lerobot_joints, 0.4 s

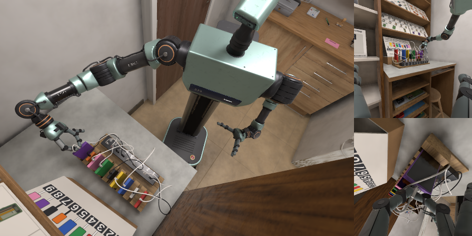R joints 27 56 57 -88 101 -44, 501 -510 1053, 22 67 -71, -86 -22 -47, 46, tips 0 -8 145, 12 104 128, -12 7 144. L joints -54 22 95 147 -76 -60, 165 170 947, 56 -80 20, -81 -58 -5, 126, tips 0 96 132, 12 -103 128, -12 -103 128. Torso joints 807. Base. Camera 585 -99 1848, -44 -3 -90, -31 94 12
{"right_j1.pos": 27.0, "right_j2.pos": 55.6, "right_j3.pos": 56.6, "right_j4.pos": -87.7, "right_j5.pos": 100.5, "right_j6.pos": -44.0, "right_grip.pos": 36, "right_thumb_x.pos": 0.0, "right_thumb_y.pos": -7.9, "right_thumb_z.pos": 144.6, "right_index_x.pos": 11.5, "right_index_y.pos": 103.5, "right_index_z.pos": 128.3, "right_middle_x.pos": -11.5, "right_middle_y.pos": 6.5, "right_middle_z.pos": 143.6, "left_j1.pos": -54.0, "left_j2.pos": 22.1, "left_j3.pos": 95.3, "left_j4.pos": 146.8, "left_j5.pos": -75.9, "left_j6.pos": -60.5, "left_grip.pos": 100, "left_thumb_x.pos": 0.0, "left_thumb_y.pos": 96.1, "left_thumb_z.pos": 132.4, "left_index_x.pos": 11.5, "left_index_y.pos": -103.3, "left_index_z.pos": 128.0, "left_middle_x.pos": -11.5, "left_middle_y.pos": -103.3, "left_middle_z.pos": 128.0, "t1.pos": 806.5, "forward.pos": 0.0, "left.pos": 0.0, "turn_left.pos": 0.0}

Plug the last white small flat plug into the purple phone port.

{"right_j1.pos": 26.9, "right_j2.pos": 54.9, "right_j3.pos": 55.6, "right_j4.pos": -88.5, "right_j5.pos": 100.2, "right_j6.pos": -44.9, "right_grip.pos": 25, "right_thumb_x.pos": 0.0, "right_thumb_y.pos": 3.7, "right_thumb_z.pos": 139.8, "right_index_x.pos": 11.5, "right_index_y.pos": 103.6, "right_index_z.pos": 128.3, "right_middle_x.pos": -11.5, "right_middle_y.pos": -6.3, "right_middle_z.pos": 138.3, "left_j1.pos": -54.0, "left_j2.pos": 22.0, "left_j3.pos": 95.5, "left_j4.pos": 146.7, "left_j5.pos": -75.7, "left_j6.pos": -60.4, "left_grip.pos": 100, "left_thumb_x.pos": 0.0, "left_thumb_y.pos": 96.0, "left_thumb_z.pos": 132.5, "left_index_x.pos": 11.5, "left_index_y.pos": -103.4, "left_index_z.pos": 127.9, "left_middle_x.pos": -11.5, "left_middle_y.pos": -103.4, "left_middle_z.pos": 127.9, "t1.pos": 806.2, "forward.pos": 0.0, "left.pos": -0.1, "turn_left.pos": 0.0}
